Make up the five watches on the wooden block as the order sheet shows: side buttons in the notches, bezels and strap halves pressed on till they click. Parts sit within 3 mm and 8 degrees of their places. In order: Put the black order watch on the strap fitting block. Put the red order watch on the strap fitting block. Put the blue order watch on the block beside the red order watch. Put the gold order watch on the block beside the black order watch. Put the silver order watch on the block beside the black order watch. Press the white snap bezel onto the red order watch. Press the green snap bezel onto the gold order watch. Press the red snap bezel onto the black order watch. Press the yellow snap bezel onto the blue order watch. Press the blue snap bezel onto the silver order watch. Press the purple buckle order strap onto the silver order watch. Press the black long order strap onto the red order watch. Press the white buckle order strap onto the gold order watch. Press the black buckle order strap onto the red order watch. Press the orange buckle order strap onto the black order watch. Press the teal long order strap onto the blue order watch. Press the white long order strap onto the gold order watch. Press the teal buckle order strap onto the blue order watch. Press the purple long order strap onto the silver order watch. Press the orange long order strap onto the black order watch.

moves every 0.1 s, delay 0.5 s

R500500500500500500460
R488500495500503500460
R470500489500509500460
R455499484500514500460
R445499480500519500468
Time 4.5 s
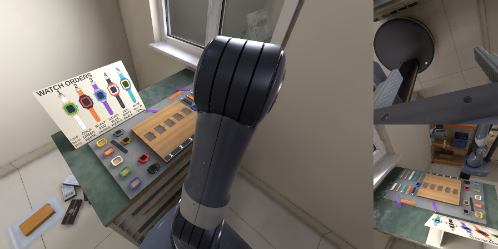C546 R553610369501600500573499568110e516528296 E457546

R442499478500522500500
R441500478500524501500
R441500479499526501500
R441500479499528501500
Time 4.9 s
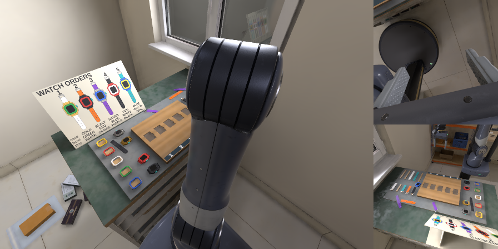C546 R544610366501600500579499561083e514527292 E457546

R441503478500529501500
R442506478500529501500
R443513479499529501500
R445521481499529501500
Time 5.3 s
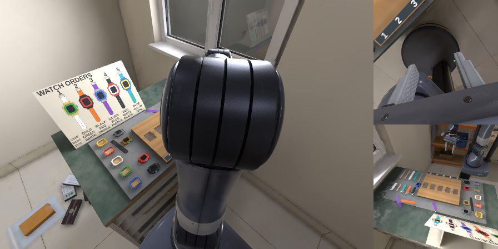C546 R519610357501600501595499532056e508525279 E457546

R449530482500529501500
R455538484500528501500
R464547487500527501500
R473554491500525501500
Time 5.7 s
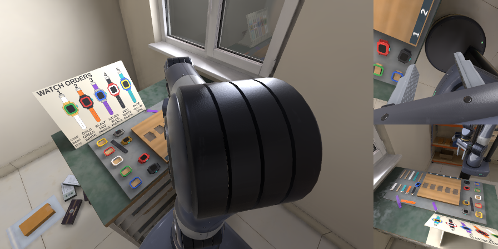C546 R494611348501600500599499489056e509526270 E457546

R482553494500521501500
R489550496500518501500
R494541498500514501500
R498531500500509501500
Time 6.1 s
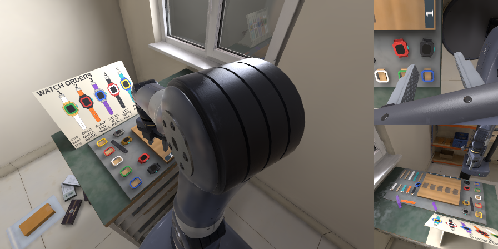C546 R473626341501600500586499449056e509525275 E457546

R500519500500505501500
R500507500
R501501500501500500500
R501500500
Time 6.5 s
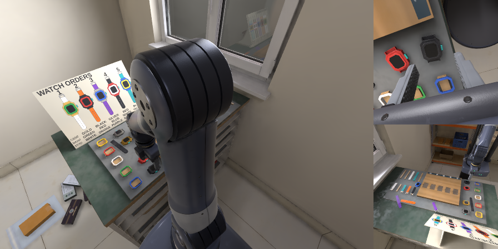C546 R466648338501600500567499426056e499527290 E457546

hold
hold
R500503502500500499500
R500508505500500497500
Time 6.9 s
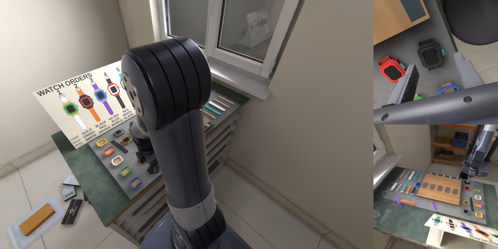C546 R465655338500600500562500421056e494529297 E457546

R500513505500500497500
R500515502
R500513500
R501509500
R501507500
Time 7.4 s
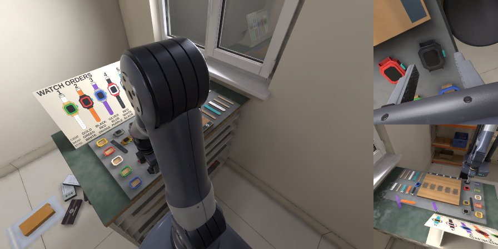C546 R465656339501600500562500422056e493529297 E457546

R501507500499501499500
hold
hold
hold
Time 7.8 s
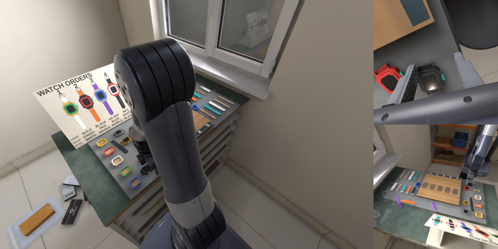C546 R465661340503600501562499422055e489531303 E457546

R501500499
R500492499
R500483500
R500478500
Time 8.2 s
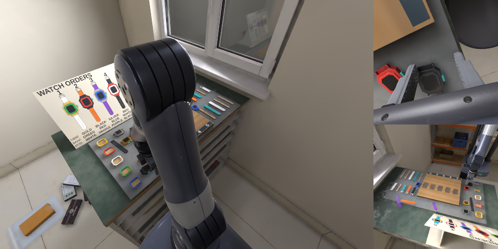C546 R465661340502600501561500421055e489531303 E457546

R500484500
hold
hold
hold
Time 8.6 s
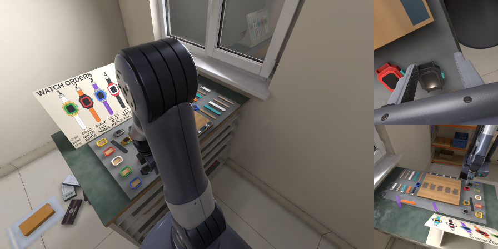C546 R465659339503600500561498421056e490531302 E457546

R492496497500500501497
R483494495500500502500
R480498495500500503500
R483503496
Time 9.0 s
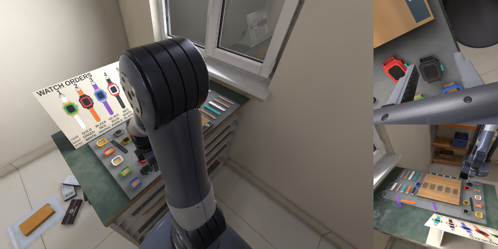C546 R465654340503600500561498421056e493529297 E457546

R491504497
hold
R501500500500501501500
R501499500
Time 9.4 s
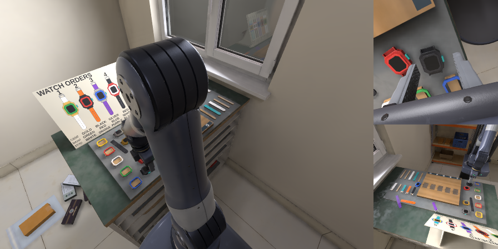C546 R460653338502600500561499421053e493529296 E457546

R500501500
R501511500
R501521500500499500500
R501521500
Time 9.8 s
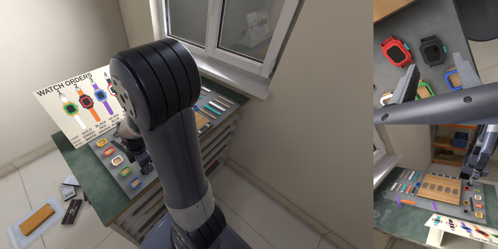C546 R456654337501600500561500421053e490529297 E457546

R500514500
R501507500
hold
hold
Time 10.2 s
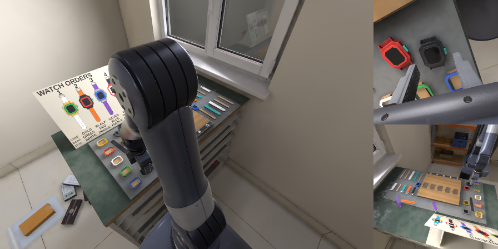C546 R456657337500600500561500421053e490530298 E457546

R500499500
hold
hold
R501500500500500500480
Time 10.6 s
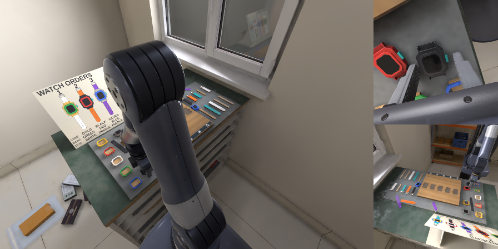C546 R457663337500600500561500421053e485532303 E457546

hold
hold
hold
hold
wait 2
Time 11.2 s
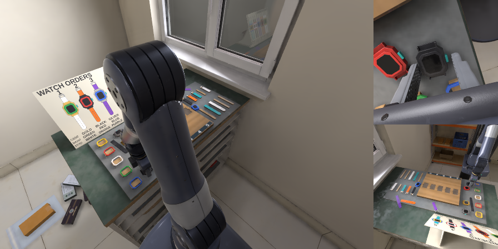C546 R457663337500600500561500421044e485532303 E457546

hold
R500486501500497500500
R501473506500491500500
R504472522500479500500
R508479539500467500500
R509488548500460500500
R509496548500458500500
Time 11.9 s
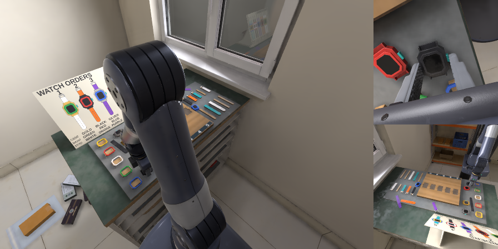C546 R457662337500600500562500421041e486532303 E457546

R508500545500459500500
R508500544501459500500
R509500544501459500500
R509500544500459500500
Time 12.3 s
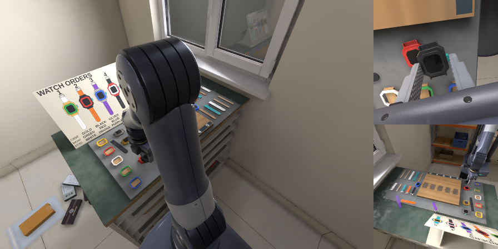C546 R459651349500600500586500450041e491530301 E457546

R509500546500460500500
R509501546501464500500
R507505537501472500500
R505509525501480500500
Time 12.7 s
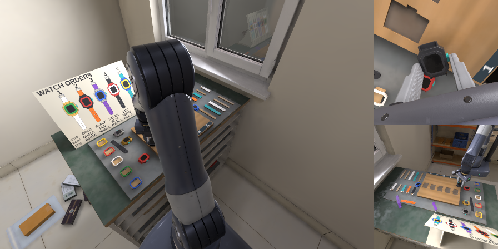C546 R463651369500600500600500510041e490534312 E457546

R503507513501489500500
hold
hold
hold
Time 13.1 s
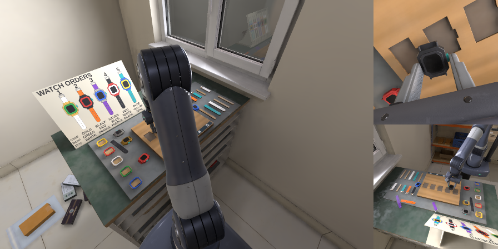C546 R466651389500600499579500561041e490541324 E457546

hold
hold
R500499499
hold
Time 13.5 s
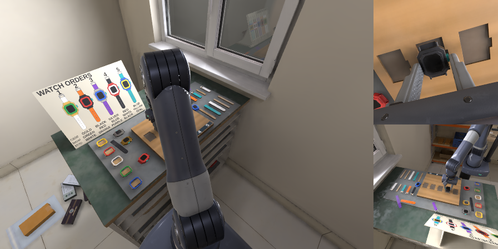C546 R467654394500600500570500572041e489544330 E457546

hold
R501504498
R502509498
R502510499
R501508499
hold
R501501499
hold
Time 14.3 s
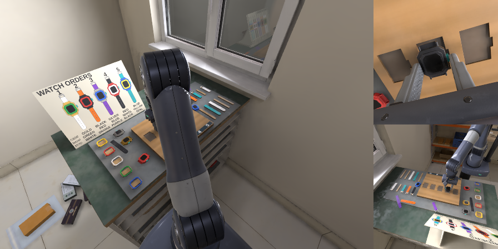C546 R467655393500600500570500572041e489544330 E457546

hold
R500499500500500500515
R500499500500500500511
hold
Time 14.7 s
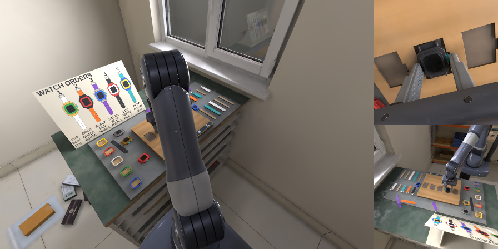C546 R468658393500600500570500572041e489546331 E457546

hold
hold
hold
R499488496500504500503
R497478490500510500500
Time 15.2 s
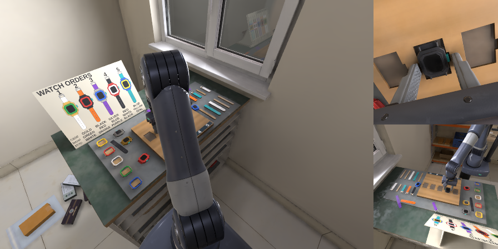C546 R468658393500600500570500572052e489546331 E457546

R492482476500522500500
R487492463500534500500
R486498459500539500500
R487499461500540500500
R487499463500540500500
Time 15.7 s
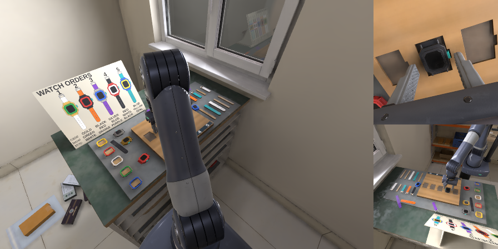C546 R467655392500600500573500568055e489545330 E457546

R487499463500540500500
R487500462500540501500
R487500461499538501500
R489502467499530500500
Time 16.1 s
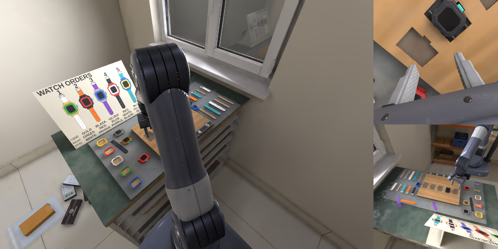C546 R462652377500600500597499525055e488538320 E457546

R491504475500522500500
R495503486500512500500
hold
hold
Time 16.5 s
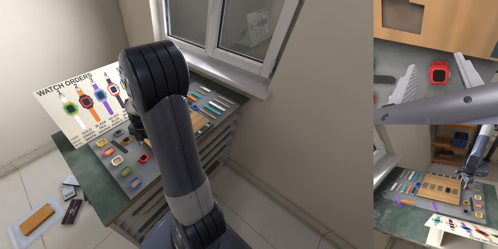C546 R456652361500600501594500466055e487534310 E457546

hold
hold
hold
hold
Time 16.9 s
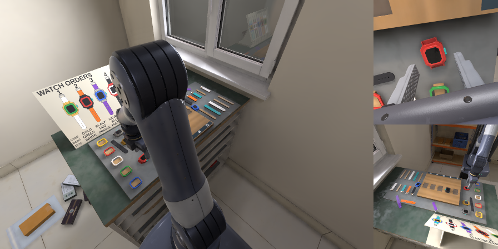C546 R452653352500600501581500441055e486532305 E457546

R501500501
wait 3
R500512500
R500524501
R500523501
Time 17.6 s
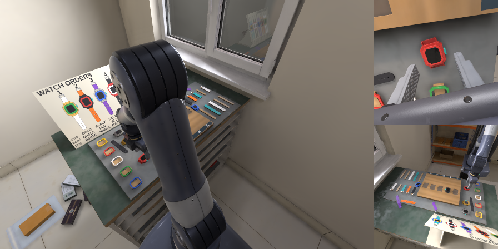C546 R452653352500600500581500442055e486533306 E457546

R501515501
R501507500
hold
hold
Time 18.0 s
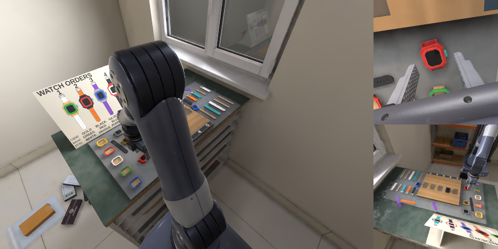C546 R452657352500600500581500442055e485533307 E457546

R500499500
hold
hold
R501499500500500500477
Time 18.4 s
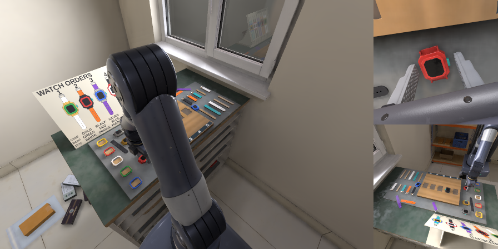C546 R452663353500600500581500442055e482536312 E457546

hold
hold
R500500500
hold
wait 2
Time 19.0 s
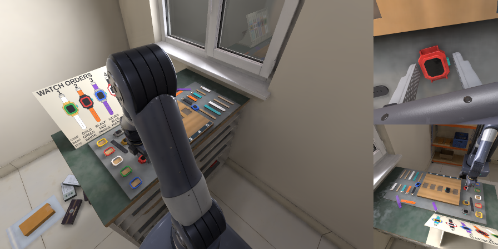C546 R452662353500600500581500442047e482536312 E457546

hold
R501485501500497500500
R504472506500493500500
R515470524500484501500
R525478543500475501500
R531488554500468500500
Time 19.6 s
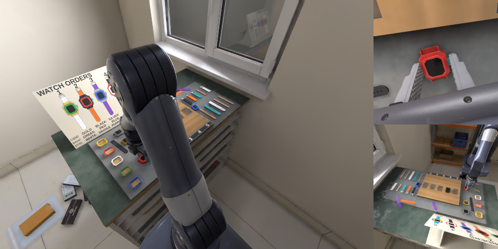C546 R452662353500600500581500442041e482536312 E457546

R532496557500464499500
R532500557500463499500
R533501558501461500500
R534501558501461500500
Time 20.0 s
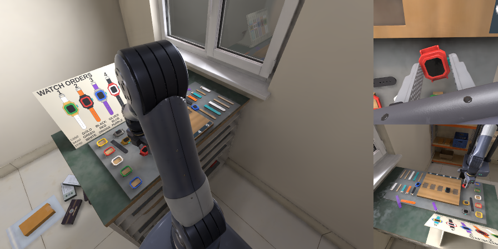C546 R456652360499600500590501457041e487533309 E457546

R534500558501462500500
R531500554501467500500
R528501548501472500500
R521506537501480499500
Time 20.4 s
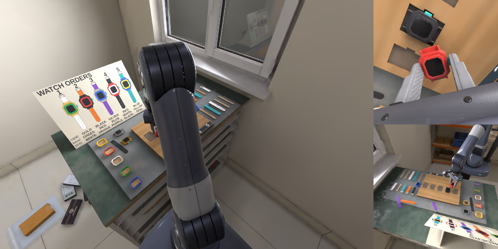C546 R470650384500600499600500509041e491538320 E457546

R515510526501486499500
R507507513
R502502503500498500500
hold
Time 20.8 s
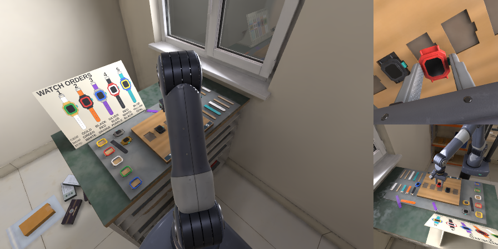C546 R484650408499600500581501558041e496547335 E457546

R500499499
R500500499
R500505499501500500500
R501510498
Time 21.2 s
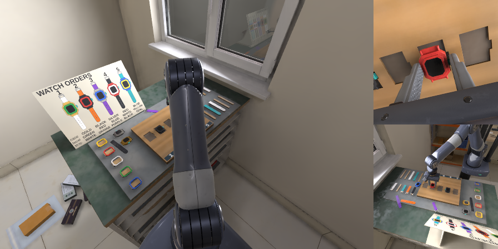C546 R490653418500600500570500571041e499555343 E457546

R501511498
R501509499
hold
hold
R500500499
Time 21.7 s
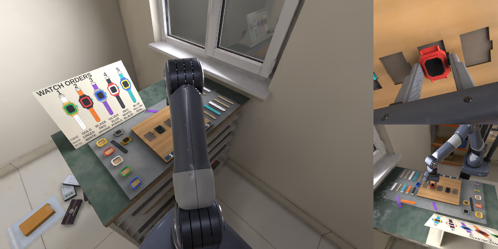C546 R490655418500600500570500572041e499555344 E457546

hold
R500500499500500500514
R500500499500500500511
hold
